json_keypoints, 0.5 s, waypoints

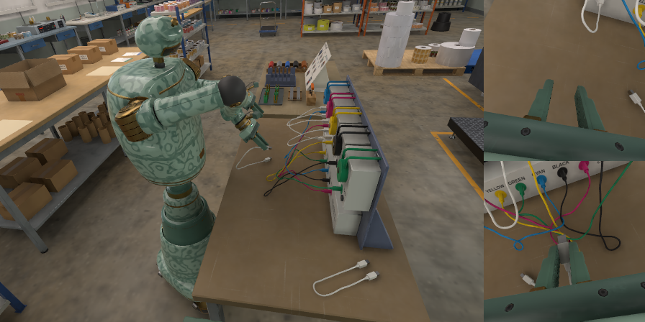R 418 47 1038, 67 -8 -74, -11 -99 1, 15. L 361 403 1016, 66 1 -75, 1 -100 0, 32. Base. Camera 522 -939 1674, -17 79 -58, 98 17 -5
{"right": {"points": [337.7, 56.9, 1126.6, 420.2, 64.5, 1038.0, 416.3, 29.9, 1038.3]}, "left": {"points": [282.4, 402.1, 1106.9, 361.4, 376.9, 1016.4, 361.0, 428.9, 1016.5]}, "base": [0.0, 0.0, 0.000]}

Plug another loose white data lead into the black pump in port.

{"right": {"points": [321.1, -35.6, 1012.4, 397.9, -11.1, 922.9, 401.9, -30.7, 923.2]}, "left": {"points": [282.6, 401.8, 1106.8, 361.7, 376.7, 1016.2, 361.2, 428.7, 1016.4]}, "base": [-0.1, -0.1, 0.000]}
